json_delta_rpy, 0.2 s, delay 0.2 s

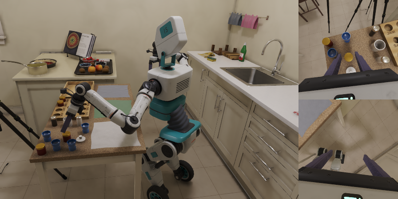R 362 -250 140, 0 0 -100, 0 -100 0, 128. L 243 707 92, 33 31 -89, 68 -73 0, 56. Base. Camera -699 1171 744, 56 -71 -44, -77 -63 4

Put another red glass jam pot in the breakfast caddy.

{"left": {"position": {"x": 0.3, "y": -0.4, "z": -11.0}}}
